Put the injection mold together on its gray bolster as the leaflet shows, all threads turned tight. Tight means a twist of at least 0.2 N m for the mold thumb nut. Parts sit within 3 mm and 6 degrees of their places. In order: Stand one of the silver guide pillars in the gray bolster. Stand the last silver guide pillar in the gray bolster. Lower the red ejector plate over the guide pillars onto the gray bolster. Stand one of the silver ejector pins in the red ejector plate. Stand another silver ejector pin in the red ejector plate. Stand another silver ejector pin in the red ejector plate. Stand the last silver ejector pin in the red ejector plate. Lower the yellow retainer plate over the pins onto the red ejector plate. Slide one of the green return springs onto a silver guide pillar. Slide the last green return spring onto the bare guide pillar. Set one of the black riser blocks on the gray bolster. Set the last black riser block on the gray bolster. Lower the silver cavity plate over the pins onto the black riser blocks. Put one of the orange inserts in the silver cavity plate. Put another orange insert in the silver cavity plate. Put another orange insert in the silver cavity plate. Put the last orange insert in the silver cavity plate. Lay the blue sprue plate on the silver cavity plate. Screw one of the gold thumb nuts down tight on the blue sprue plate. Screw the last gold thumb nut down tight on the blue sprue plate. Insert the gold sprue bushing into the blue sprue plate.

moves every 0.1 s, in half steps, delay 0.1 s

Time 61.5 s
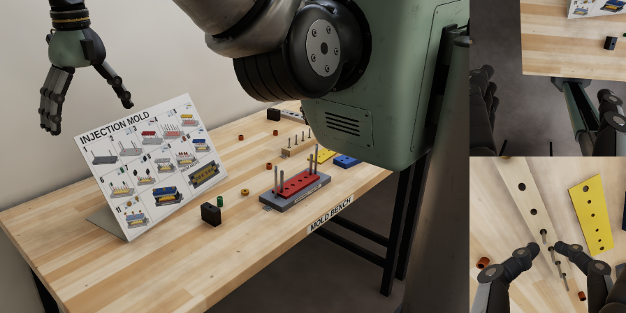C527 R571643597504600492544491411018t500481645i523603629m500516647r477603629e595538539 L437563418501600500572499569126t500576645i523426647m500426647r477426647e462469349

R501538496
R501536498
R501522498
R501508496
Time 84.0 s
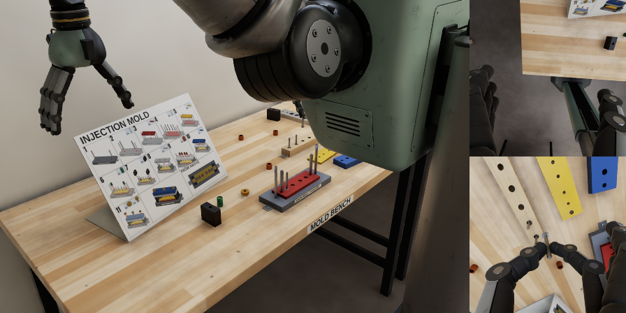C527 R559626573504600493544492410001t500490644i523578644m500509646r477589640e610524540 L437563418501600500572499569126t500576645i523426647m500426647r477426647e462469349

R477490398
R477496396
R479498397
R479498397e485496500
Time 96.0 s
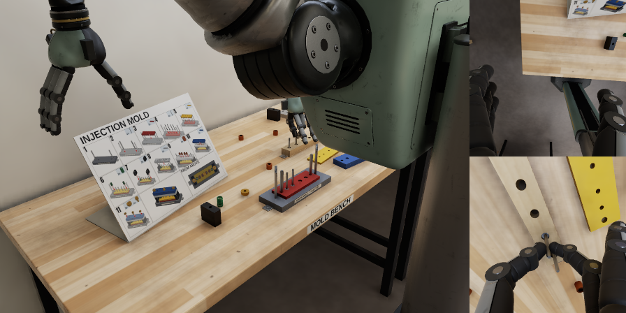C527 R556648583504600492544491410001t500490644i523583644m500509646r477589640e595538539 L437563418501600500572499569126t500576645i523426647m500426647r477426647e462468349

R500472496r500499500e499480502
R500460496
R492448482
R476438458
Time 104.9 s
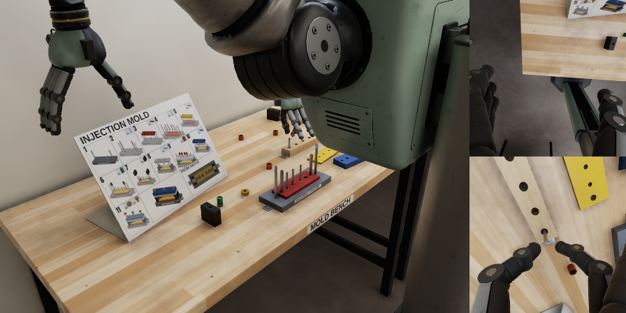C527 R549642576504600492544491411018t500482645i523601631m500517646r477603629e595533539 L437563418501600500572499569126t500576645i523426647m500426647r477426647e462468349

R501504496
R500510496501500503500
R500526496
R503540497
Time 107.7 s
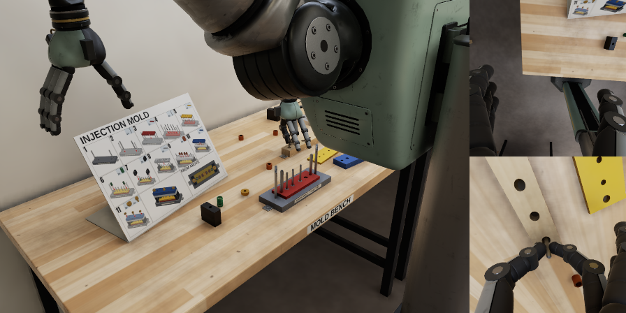C527 R549651576503600492544492410001t500490644i523586641m500509646r477589640e593539539 L437563418501600500572499569126t500576645i523426647m500426647r477426647e462468349

R501480496r500496502
R501476498
R503476499i500496502
R503476499r500496502
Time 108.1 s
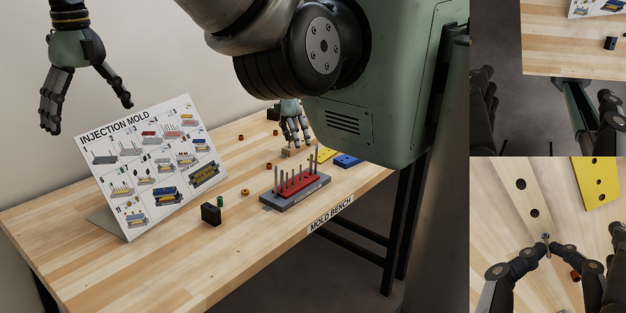C527 R548648576503600492544492410001t500490644i523581644m500508646r477585642e594537539 L437563418501600500572499569126t500576645i523426647m500426647r477426647e462468349

R503474499
R501464498
R499450493r500497501
R492432477501504498500
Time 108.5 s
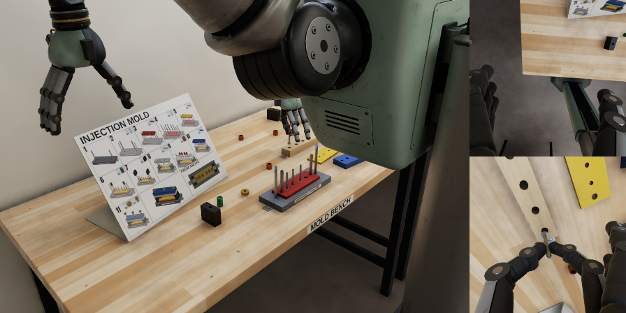C527 R548641576503600492544492410001t500490644i523578645m500508646r477582644e596533539 L436563418501600500572499569126t500576645i523426647m500426647r477426647e462468349

R485426457501506498500r500497501
R480448432500508500500
R483478409498512499500
R497494402498514499500
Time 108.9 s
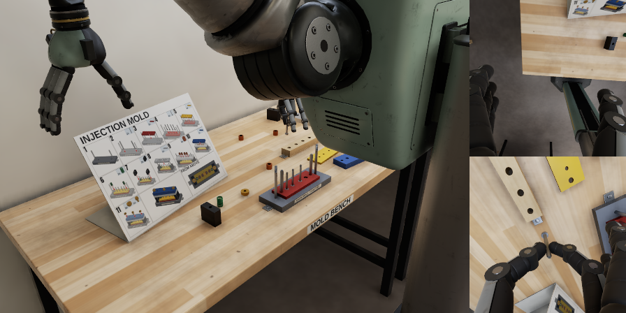C527 R544629565503600493539492408001t500490644i523578645m500508646r477579645e602526540 L437563418501600500572499569126t500576645i523426647m500426647r477426647e462468349

R513498399498514499500e532496500
R525498400499512502500
R532498399499512502500
R535504402498512499500
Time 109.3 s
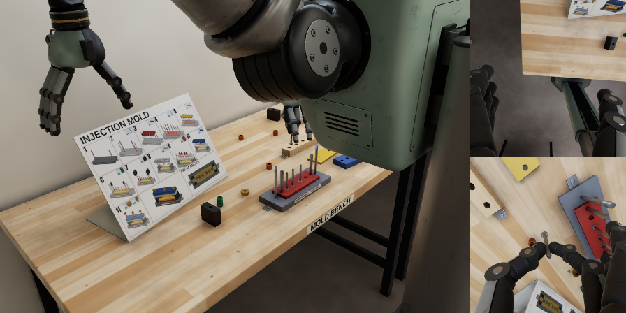C527 R547629543502600492529492405001t500490644i523578645m500508646r477579645e610526540 L436563418501600500572499569126t500576645i523426647m500426647r477426647e462469349

R536514405498512499500
R531532413498512499500
R525548428498510499500
R515554458
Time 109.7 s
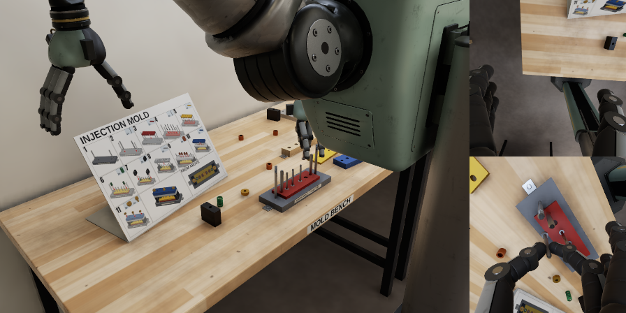C527 R553634523502600492520492402001t500490644i523578645m500508646r477579645e617530539 L437563418501600500572499569126t500576645i523426647m500426647r477426647e462469349

R507548483
R503528497
Re496500500
hold
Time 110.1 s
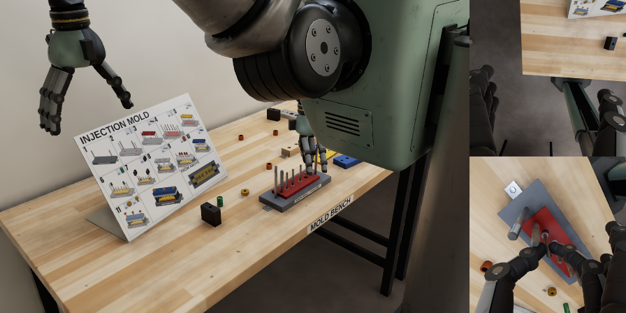C527 R554642519502600491519491402001t500490644i523578645m500508646r477579645e616535539 L436563418501600500572499569126t500576645i523426647m500426647r477426647e462469349

hold
R499506497496500500500
R497514497493500501500
R498510499
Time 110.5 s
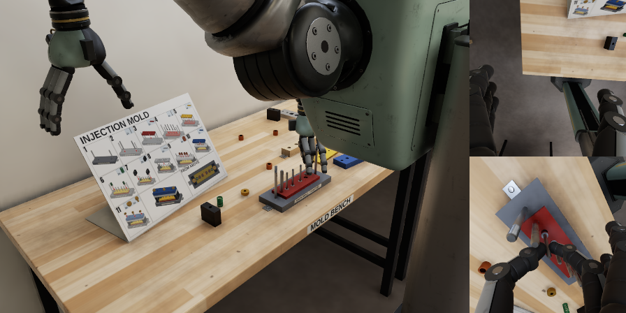C527 R554643519501599489519489403001t500490644i523578645m500508646r477579645e616535539 L437563418501600500572499569126t500576645i523426647m500426647r477426647e462468349

hold
hold
hold
R503500497
hold
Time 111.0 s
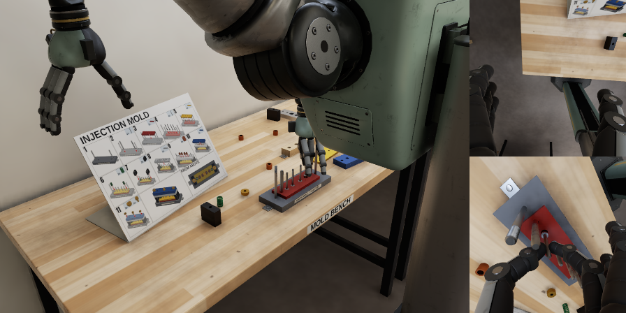C527 R554644519501599488519488403001t500490644i523578645m500508646r477579645e616536539 L437563418501600500572499569126t500576645i523426647m500426647r477426647e462468349

R504502500
R502502501
R503504499
R501504498
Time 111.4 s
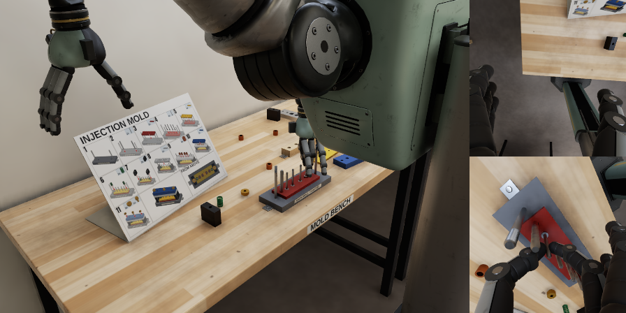C527 R554645519501599488519488403001t500490644i523578645m500508646r477579645e616536539 L436563418501600500572499569126t500576645i523426647m500426647r477426647e462468349

R501502498
hold
hold
R503502499
R503504499
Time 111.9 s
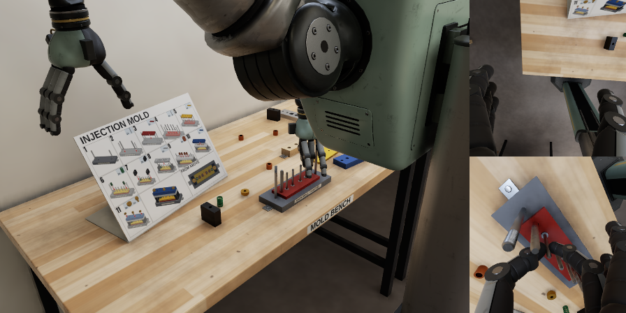C527 R554646519501599488519488403001t500490644i523578645m500508646r477579645e616536539 L436563418501600500572499569126t500576645i523426647m500426647r477426647e462468349

hold
R501500498
hold
hold
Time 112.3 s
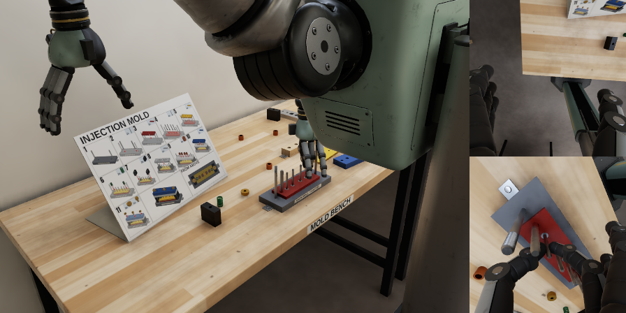C527 R554646519501599488519488403001t500490644i523578645m500508646r477579645e616537539 L437563418501600500572499569126t500576645i523426647m500426647r477426647e462468349

Rt500506498
Rt500497502i500499500m500499500r500498501
Rt500476507i500498500m500518505r500497501
Rt500455506i500497501m500545506r500496502
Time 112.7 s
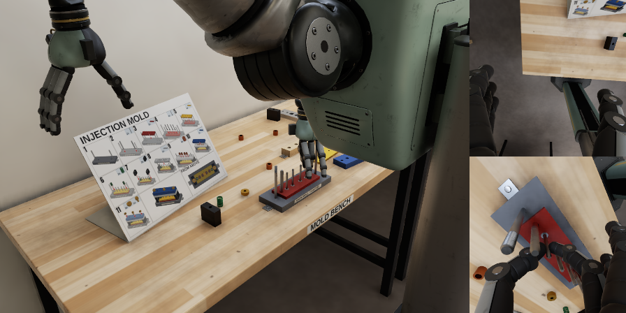C527 R554646519501599488519488403002t500489645i523578645m500508646r477578645e616537539 L436563418501600500572499569126t500576645i523426647m500426647r477426647e462468349

Rt500443500i500497501m500559500
Rt500457496m500546496
Rt500473494m500526494
Rt500486495m500512496
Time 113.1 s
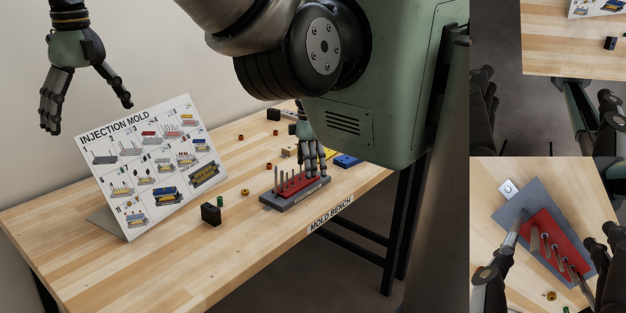C527 R554646519501599488519488403105t500439650i523574646m500562650r477575647e616537539 L436563418501600500572499569126t500576645i523426647m500426647r477426647e462468349

Rt500491496
R501494498t500497498i500498500m500501499r500498500
R503476499t500502499i500494501m500496500r500494500
R504452501t500507499i500491500m500492500r500492500
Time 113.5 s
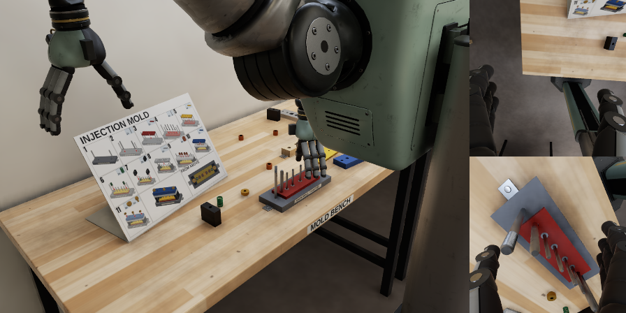C527 R554646519501599488519488403126t500426645i523573646m500573647r477574647e616537539 L436563418501600500572499569126t500576645i523426647m500426647r477426647e462468349

R508434512500496500500t500509500i500490500m500490500r500490500
R516430526500490500500t500510499i500490499m500489499r500490499e524460499
R528444552502482501500t500508500i500490500m500490500r500490500
R540462577506476502500t500507500i500489500m500490500r500490500
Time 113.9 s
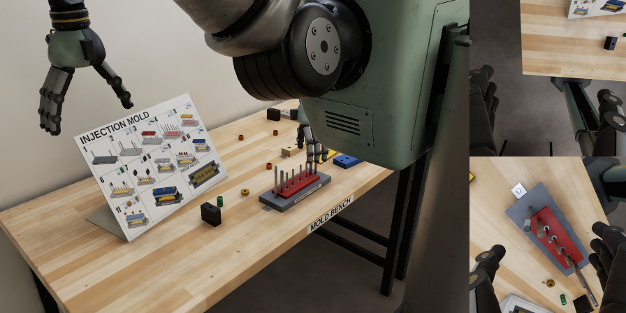C527 R556634522501599488523488403108t500436645i523561647m500561647r477562647e621530539 L436563418501600500572499569126t500576645i523426647m500426647r477426647e462468349

R547480588506472502500t500506500i500489500m500489500r500489500
R548490590504470501500t500506500i500489500m500489500r500489500
R548498590506468502500t500507500i500489500m500489500r500489500
R548504590506468502500t500508500i500488500m500489500r500489500
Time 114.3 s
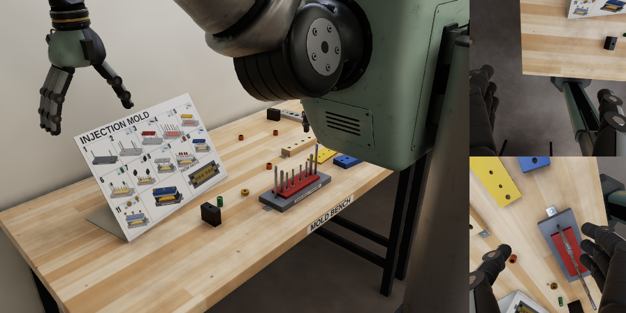C527 R566628541501600491542492410088t500443645i523548647m500549647r477549647e631527536 L437563418501600500572499569126t500576645i523426647m500426647r477426647e462468349

R547514588506470502500t500509500i500488500m500489500r500489500
R544526583506470502500t500510500i500489500m500489500r500489500e503500499
R540546577506472500500t500510500i500495500m500495500r500495500
R531562567506478500500t500510500i500496500m500495500r500495500
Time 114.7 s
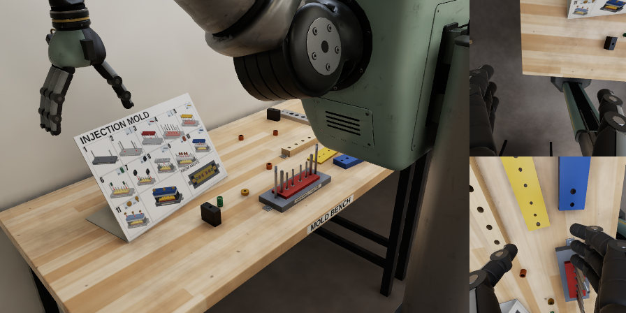C527 R576632560501600495562495422066t500452646i523535647m500536647r477536647e635527535 L437563418501600500572499569126t500576645i523426647m500426647r477426647e462468349

R524580547504484500500t500509500
R517588528502488501500t500510500
R508578512502494501500t500503499i500498499m500497499r500497499
R502556501i500499500m500499500r500499500
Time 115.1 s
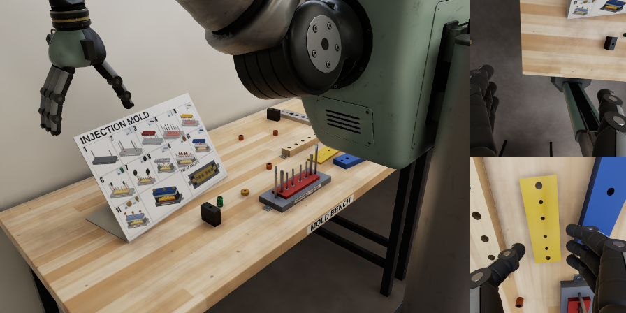C527 R582648572502600497572497431051t500462646i523531647m500531647r477532647e629533537 L437563418501600500572500569126t500576645i523426647m500426647r477426647e461468349

R500528496t500503499i500501500
Ri500499500r500499500
Rt500507499i500498499m500498499r500497499
Rt500502500i500501500m500501500r500501500
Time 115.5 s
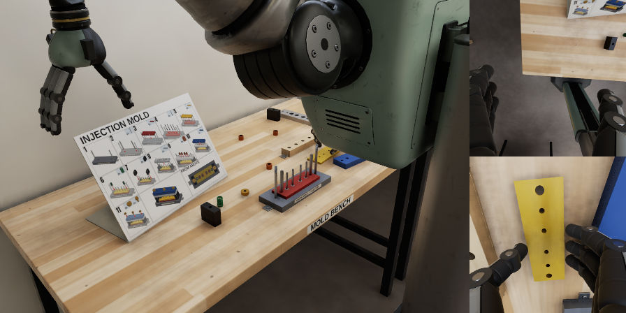C527 R583656572502600498573497431047t500465645i523531646m500531647r477531647e626537537 L437563418501600500572500569126t500576645i523426647m500426647r477426647e462468349

Ri500501500m500501500r500501500
hold
hold
R499496497
hold
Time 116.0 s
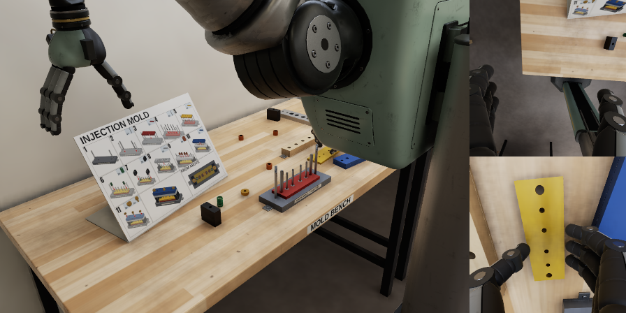C527 R583656572502600498573498431045t500468645i523531646m500531647r477530646e626537537 L437563418501600500572499569126t500576645i523426647m500426647r477426647e461468349

hold
hold
R501506498
R503512499502498501500
R503514499
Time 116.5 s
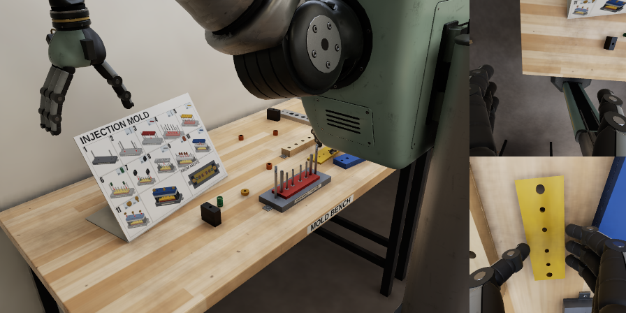C527 R582657572502600498573498431045t500468645i523531646m500531647r477530646e626537537 L437563418501600500572500569126t500576645i523426647m500426647r477426647e462468349

R501512498
R501508498
hold
hold
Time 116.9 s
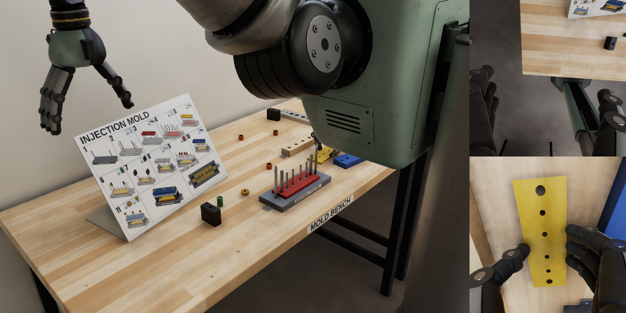C527 R583660573501600499573498432045t500468645i523531646m500531647r477530646e625539537 L437563418501600500572500569126t500576645i523426647m500426647r477426647e462468349

Rt500501500i500499500m500498500r500499500
Rt500504500i500496500m500495500r500495500
hold
Rt500504500i500496500m500495500r500495500
Rt500504500i500496500m500495500r500495500
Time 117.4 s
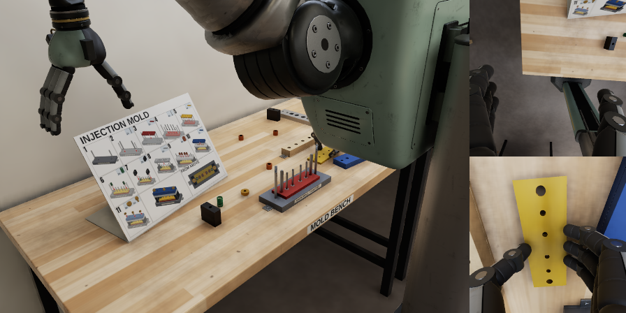C527 R583659573501600499573498432040t500470645i523528646m500528647r477527646e626539537 L437563418501600500572499569126t500576645i523426647m500426647r477426647e461468349

Rt500504500i500496500m500495500r500495500
Rt500504500i500496500m500495500r500501500
Rt500501500i500501500m500499500r500499500
Rt500509498i500496499m500495499r500495499
Rt500518494i500491497m500490497r500490497
Rt500525491i500487497m500486496r500486496
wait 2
R499476497i500487496
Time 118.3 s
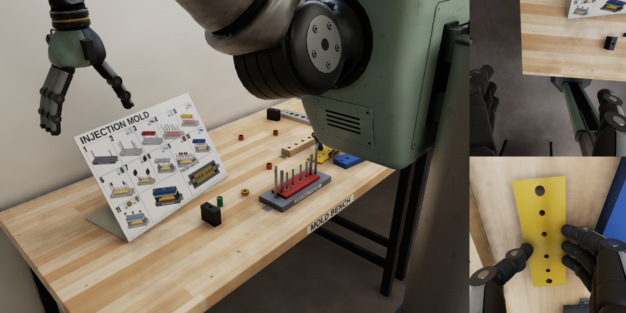C527 R583659572501600499573498432036t500472645i523525647m500525647r477525647e625538537 L437563418501600500572499569126t500576645i523426647m500426647r477426647e461468349

R495446491
R486422477e525462497
R475412460e520458497
R464418445500502500500
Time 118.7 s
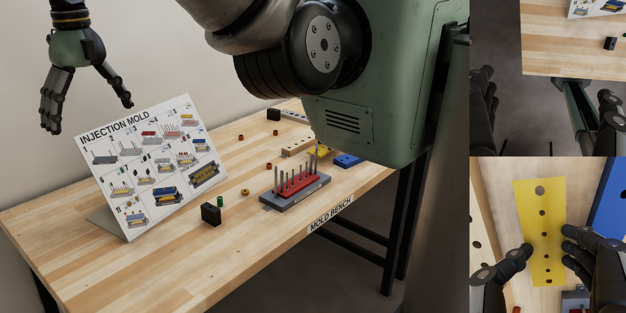C527 R581650571501600499573498432036t500472645i523525647m500525647r477525647e630534537 L437563419501600500572500569126t500576645i523426647m500426647r477426647e462468349

R453428434
R449442428500502500500
R444450426500502500500
R445458422498504499500
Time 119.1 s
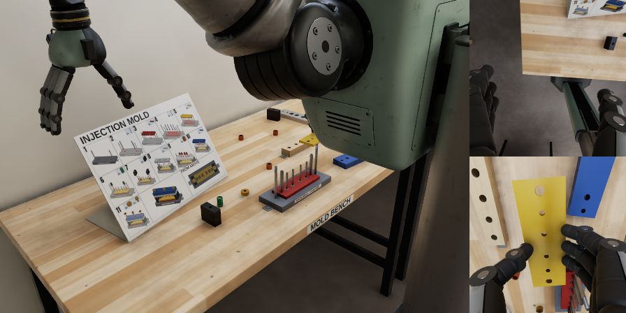C527 R571634557501600499572499431036t500472645i523525647m500525647r477525647e632528536 L437563418501600500572500569126t500576645i523426647m500426647r477426647e462468349

R445462417e459482510
R443466417500502500500
R443470417500502500500
R441474416
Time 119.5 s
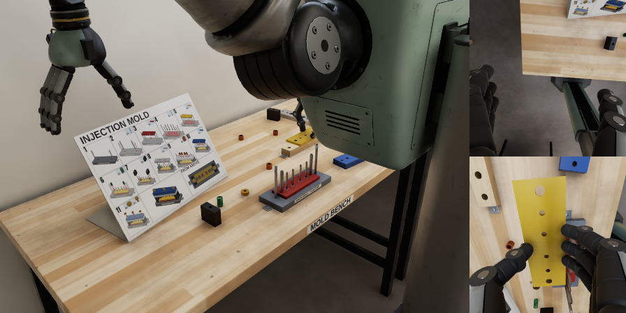C527 R558626540501600499571499429036t500472645i523525647m500525647r477525647e624525538 L437563418501600500572500569126t500576645i523426647m500426647r477426647e462468349

R442482414500502500500
R444502419500504500500e421500505
R451524429e423510503
R472536456e448518501
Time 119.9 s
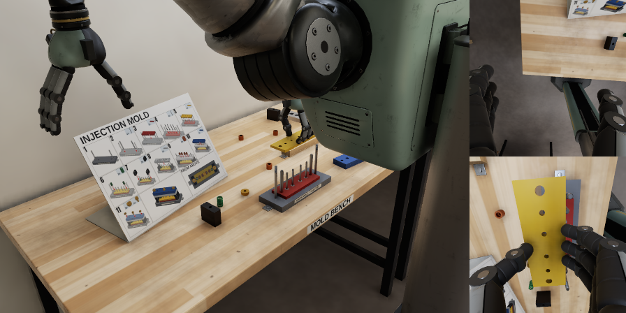C527 R545624522501600500569499428036t500472645i523525647m500525647r477525647e609524540 L436563418501600500572500569126t500576645i523426647m500426647r477426647e462469349

R490542483
R503530497
hold
hold
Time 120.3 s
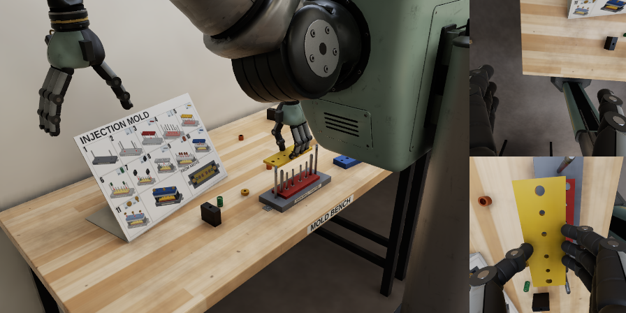C527 R540632517501600499569499428036t500472645i523525647m500525647r477525647e601528540 L436563418501600500572499569126t500576645i523426647m500426647r477426647e462469349

hold
R512498487
R522500477497500501500
R528500473
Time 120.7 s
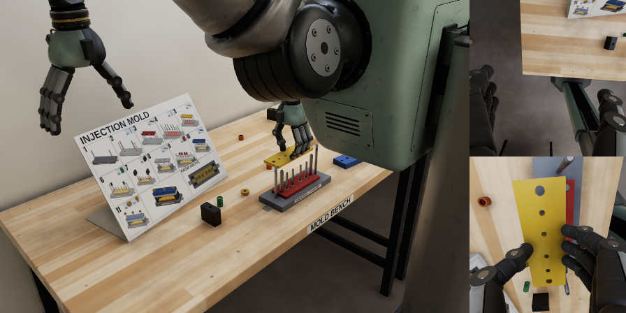C527 R542632516501600499569499428036t500472645i523525647m500525647r477525647e602528540 L436563418501600500572499569126t500576645i523426647m500426647r477426647e462469349

R528500474
R518500483
R505502493
R501502498
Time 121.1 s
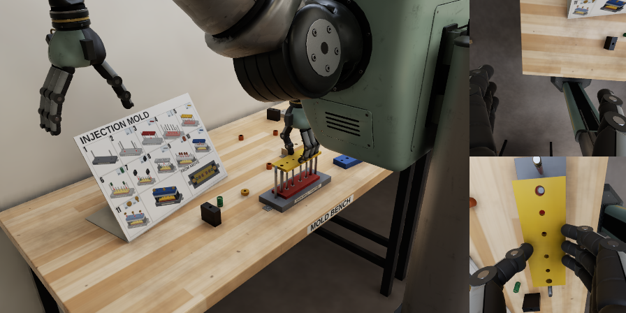C527 R546632511500600498569498428036t500472645i523525647m500525647r477525647e606529540 L437563418501600500572499569126t500576645i523426647m500426647r477426647e462469349

hold
hold
hold
hold
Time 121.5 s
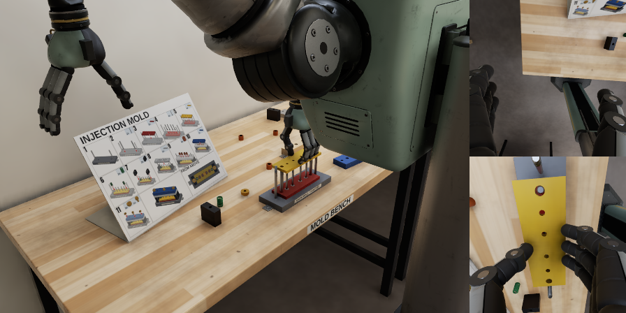C527 R546633511501600498569498428036t500472645i523525647m500525647r477525647e605529540 L436563418501600500572499569126t500576645i523426647m500426647r477426647e462469349

hold
hold
R503498499
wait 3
R503498499501500498500
hold
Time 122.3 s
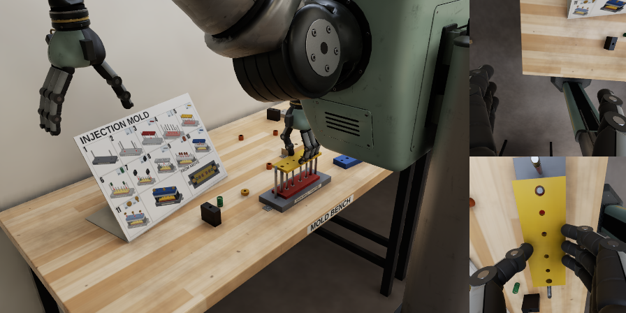C527 R547633511501600498569498428036t500472645i523525647m500525647r477525647e606529540 L436563418501600500572499569126t500576645i523426647m500426647r477426647e462469349

R501500498
R501504498502502501500
R501508498
R503510499500500500500
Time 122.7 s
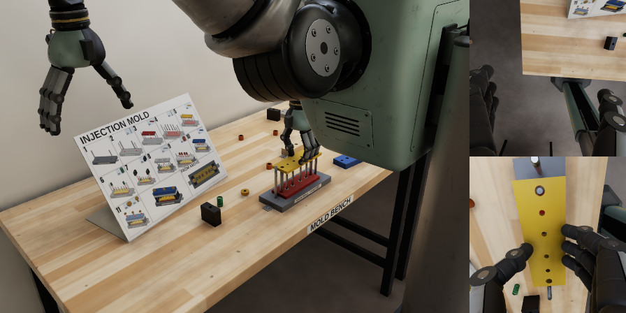C527 R546634511501600499569498427036t500472645i523525647m500525647r477525647e605530540 L436563418501600500572499569126t500576645i523426647m500426647r477426647e462469349

R503512499
R501512498
R501514498
R503516499
